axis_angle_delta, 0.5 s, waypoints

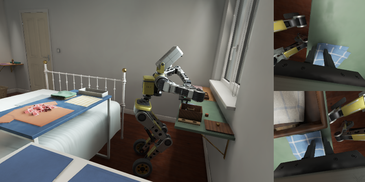R 283 -122 781, 0 0 -100, -94 33 0, 28. L 348 59 783, -7 -19 -98, 94 -33 0, 28. Base. Camera -203 -1508 1287, 2 97 -26, 100 0 6

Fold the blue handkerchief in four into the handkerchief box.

right position: -0.4 1.5 4.0; rotation: 0.01 0.01 1.00 7.1
left position: -0.5 2.6 4.5; gripper: 3.2
base: 0.0 0.0 0.0
